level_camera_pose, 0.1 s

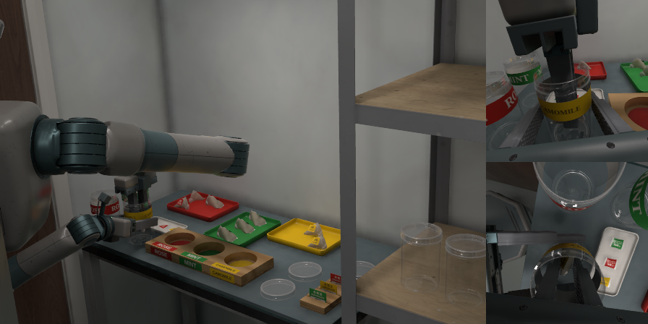R -347 811 1897, 0 100 -1, 58 1 82, 24. L -345 799 1912, 45 27 85, 88 0 -47, 79. Base. Camera 871, -2 32 95, 100 6 0
R413703724500600499558501582024 L414700728545527585588500453079 B500500500

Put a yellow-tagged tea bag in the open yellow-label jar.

R412707725500600500558500582023 L414700728545527585588500453065
